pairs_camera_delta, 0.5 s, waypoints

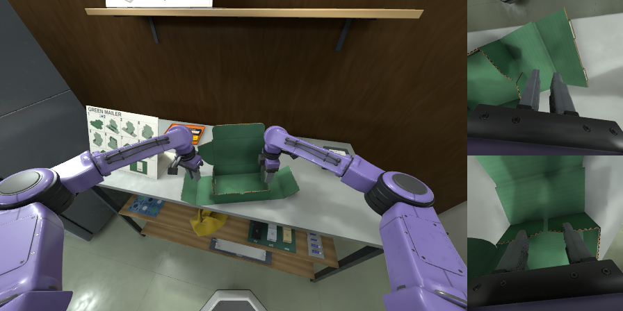R 147 85 697, -1 72 70, 8 70 -71, 55. L -165 90 664, 7 73 68, -86 -30 40, 20. Base. Head 0 44. Camera 624, 0 -72 -69

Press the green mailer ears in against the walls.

R: position x=+2 y=+7 z=+10 rotation rx=-0.9 ry=+0.3 rz=+0.0 grip=+2 | L: position x=-29 y=+5 z=+1 rotation rx=-1.3 ry=-15.9 rz=-17.5 grip=-9 | base forward=+0 left=+0 turn_left=+0.0
